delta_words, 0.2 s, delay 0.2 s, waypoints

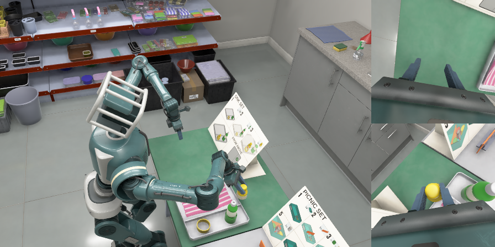R 319 1274 964, 61 76 -22, -36 1 -93, 33. L 3 1238 1298, 20 98 6, 32 -1 -95, 60. Base. Camera 1390, 2 67 74, 100 -3 0

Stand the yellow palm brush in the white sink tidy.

R left 100 near 20 cw 17 close 5 L right 0 tipleft 1 B500500500
